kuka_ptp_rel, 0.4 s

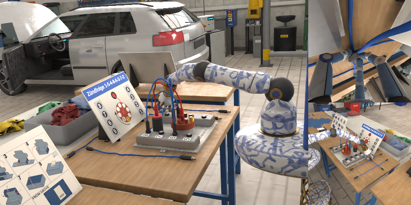R joints 8 75 -44 51 49 35 -13, 726 -361 853, 40 -36 -84, 72 -43 54, 16, tips 0 -31 147, 8 4 147, -8 5 147. Torso joints 542. Base. Camera -21 1356 1496, 40 -86 -30, -91 -40 -9

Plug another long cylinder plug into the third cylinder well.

GRIP(0.0)
SET_thumb({thumb_x 0.0, thumb_y 0.7, thumb_z 0.3})
SET_index({index_x -3.6, index_y -2.2, index_z 0.4})
SET_middle({middle_x 4.8, middle_y -2.5, middle_z -0.2})
